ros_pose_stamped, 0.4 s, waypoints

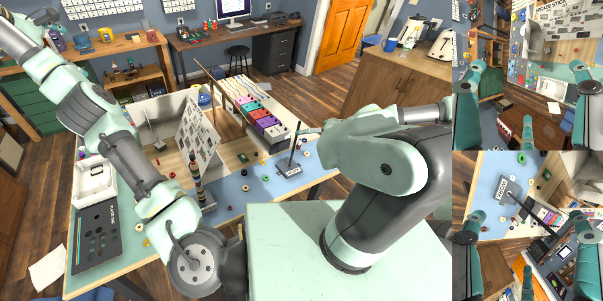R 544 -179 291, 59 28 -76, 69 32 65, 142, tips 0 -82 147, 71 41 147, -71 41 147. L 514 627 655, 67 2 -74, -41 -82 -40, 142, tips 0 82 147, 71 -41 147, -71 -41 147. Base. Camera -91 152 857, 71 4 -70, 0 -100 -5
right_pose: {position: {x: 0.5438, y: -0.1788, z: 0.2907}, orientation: {x: 0.504, y: 0.790, z: 0.294, w: 0.187}}
right_gripper: {position: 0.1421}
right_thumb: {thumb_x: 0.0000, thumb_y: -0.0819, thumb_z: 0.1467}
right_index: {index_x: 0.0708, index_y: 0.0408, index_z: 0.1467}
right_middle: {middle_x: -0.0708, middle_y: 0.0408, middle_z: 0.1467}
left_pose: {position: {x: 0.5136, y: 0.6265, z: 0.6549}, orientation: {x: -0.891, y: 0.275, z: -0.342, w: 0.117}}
left_gripper: {position: 0.1421}
left_thumb: {thumb_x: 0.0000, thumb_y: 0.0820, thumb_z: 0.1466}
left_index: {index_x: 0.0710, index_y: -0.0410, index_z: 0.1466}
left_middle: {middle_x: -0.0710, middle_y: -0.0410, middle_z: 0.1466}
base: {forward: 0.0000, left: 0.0000, turn_left: 0.000}

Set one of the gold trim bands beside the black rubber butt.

right_pose: {position: {x: 0.5439, y: -0.1791, z: 0.2908}, orientation: {x: 0.505, y: 0.790, z: 0.294, w: 0.187}}
right_thumb: {thumb_x: 0.0000, thumb_y: -0.0818, thumb_z: 0.1467}
right_index: {index_x: 0.0707, index_y: 0.0408, index_z: 0.1468}
right_middle: {middle_x: -0.0707, middle_y: 0.0408, middle_z: 0.1468}
left_pose: {position: {x: 0.5507, y: 0.5957, z: 0.6240}, orientation: {x: -0.903, y: 0.309, z: -0.268, w: 0.132}}
left_index: {index_x: 0.0711, index_y: -0.0411, index_z: 0.1465}
left_middle: {middle_x: -0.0711, middle_y: -0.0410, middle_z: 0.1465}
